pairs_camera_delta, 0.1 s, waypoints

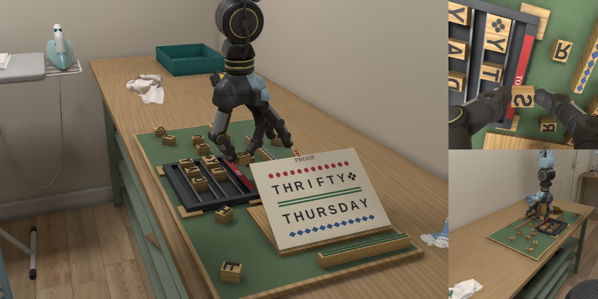R 37 0 964, 3 90 43, 85 -26 46, 26, tips 0 -26 176, 30 105 171, 0 23 178, -30 107 171. Camera 484, 1 -91 -41

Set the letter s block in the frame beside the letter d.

position x=-40 y=+12 z=-37 rotation rx=-0.1 ry=+1.1 rz=+0.8 grip=-15 thumb thumb_x=+0 thumb_y=+5 thumb_z=-1 index index_x=+0 index_y=-1 index_z=+1 middle middle_x=+0 middle_y=-7 middle_z=-2 ring ring_x=+0 ring_y=-3 ring_z=+2
